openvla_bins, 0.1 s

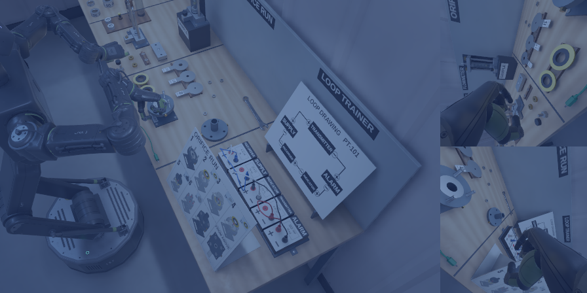R -240 -107 1357, 25 86 44, 85 -41 32, 16, tips 17 25 106, 17 69 108, 6 43 74, -10 40 66, -21 39 59. L -476 -407 1661, -24 -5 97, -91 37 -21, 17, tips 17 -25 106, 17 -69 108, 7 -44 74, -10 -40 66, -22 -39 60. Base. Camera 1294, -1 -57 -82

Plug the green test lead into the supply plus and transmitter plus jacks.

126 142 138 123 134 126 44 128 128 128 128 128 128 128 128 128 128 128 128 128 128 128 126 136 137 134 126 129 46 128 128 128 128 128 128 128 128 128 128 128 128 128 128 128 128 128 128
